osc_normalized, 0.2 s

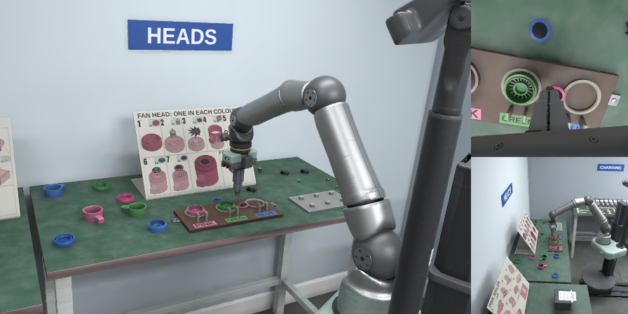R 571 -182 78, 0 0 -100, -18 -98 0, 1. Base. Camera -229 933 644, 56 -76 -32, -79 -61 6

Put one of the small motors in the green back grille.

[0.021, 0.191, -0.007, 0.000, 0.000, 0.000, 1.00, 0.000, 0.000, 0.000]
